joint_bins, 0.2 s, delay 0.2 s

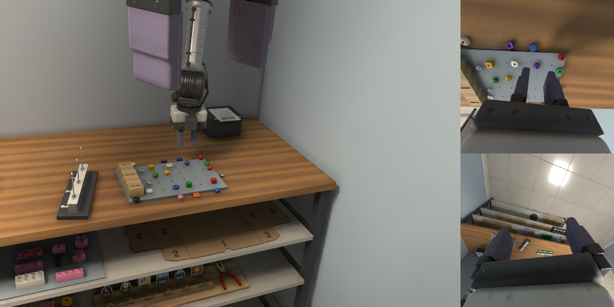R joints 76 21 -70 72 -107 99 -133, 632 -125 528, 0 0 -100, 0 -100 0, 94. L joints -21 65 -55 93 27 -34 17, 66 470 86, -7 5 -100, 58 82 0, 28. Torso joints 655. Base. Camera 855 -385 610, -54 73 -43, 78 62 8

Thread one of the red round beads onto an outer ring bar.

128 128 128 128 128 128 128 255 133 129 122 117 138 141 117 76 128 128 128 128
